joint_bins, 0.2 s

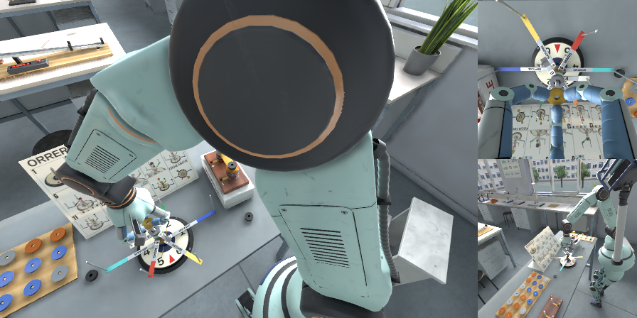R joints -38 14 114 -6 46 -17, 335 258 1019, 1 -1 -100, 52 85 0, 24, tips 0 -21 132, 17 9 132, -17 9 132. Torso joints 294. Base. Camera 35 168 1540, 52 -35 -78, -55 -84 0

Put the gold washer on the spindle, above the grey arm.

128 131 130 127 124 129 16 128 128 128 128 128 128 128 128 128 128 128 128 128
